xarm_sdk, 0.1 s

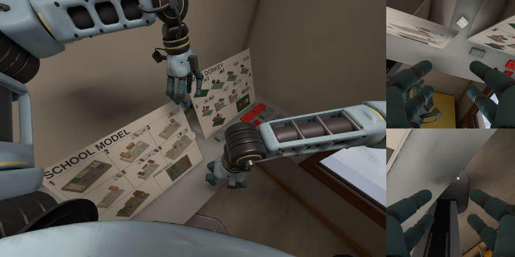R 276 -60 133, 0 0 -100, 0 -100 0, 45, tips 18 -30 131, 19 31 131, -19 30 131, -19 -31 131. L 455 88 303, -6 -16 -98, 93 -38 0, 45, tips 19 31 131, 19 -30 131, -19 -30 131, -19 30 131. Base. Camera 127 14 589, 58 10 -81, 17 -98 0
right.set_servo_cartesian([276.3, -60.3, 133.1, 180.0, 0.2, 0.1])
right.set_gripper_position(342)
right.move_thumb(18.4, -30.4, 131.0)
right.move_index(18.6, 30.7, 131.2)
right.move_middle(-18.6, 30.4, 130.8)
right.move_ring(-18.6, -30.7, 131.2)
left.set_servo_cartesian([455.0, 88.2, 302.9, 179.7, 10.1, 67.8])
left.set_gripper_position(342)
left.move_thumb(18.6, 30.7, 131.2)
left.move_index(18.6, -30.5, 131.3)
left.move_middle(-18.6, -30.5, 131.3)
left.move_ring(-18.6, 30.0, 131.3)
base.move(0.0, 0.0, 0.0)

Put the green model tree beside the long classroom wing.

right.set_servo_cartesian([276.0, -60.7, 133.0, 179.9, 0.1, 0.1])
right.set_gripper_position(339)
right.move_thumb(18.4, -30.6, 131.0)
right.move_index(18.6, 30.2, 130.6)
right.move_middle(-18.6, 30.1, 130.7)
right.move_ring(-18.6, -30.2, 130.6)
left.set_servo_cartesian([502.4, 152.8, 302.5, 180.1, 13.9, 95.9])
left.move_thumb(18.6, 31.0, 130.8)
left.move_index(18.6, -30.8, 131.4)
left.move_middle(-18.6, -30.7, 131.4)
left.move_ring(-18.6, 30.7, 131.3)
base.move(-0.3, 0.0, 0.0)
